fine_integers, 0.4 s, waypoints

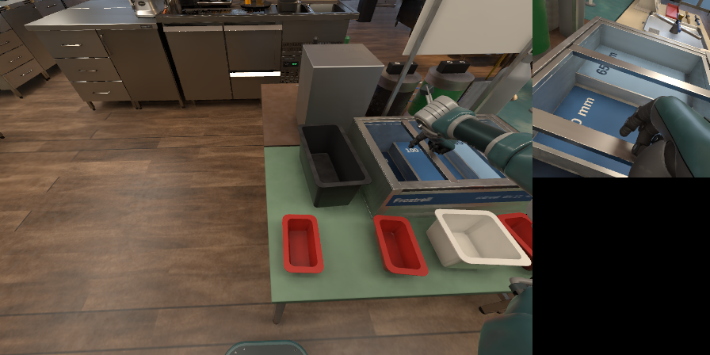R 670 -559 175, 39 -2 -92, -3 -100 1, 37, tips 15 11 124, 15 83 126, 6 43 77, -9 39 67, -21 39 60. Base. Head -2 49. Camera 132 -8 643, 66 -2 -75, -3 -100 0
67031,-55902,17468,30624,-477,6151,3695,1479,1136,12429,1485,8329,12565,616,4331,7711,-942,3934,6684,-2127,3911,5992,0,0,0,-285,8502

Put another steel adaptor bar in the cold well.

66860,-55733,17672,30626,-478,6150,9600,1473,-1259,12301,2076,10539,12432,450,10553,12527,-1350,10017,12243,-2909,9813,10505,6,-1,9,-287,8502
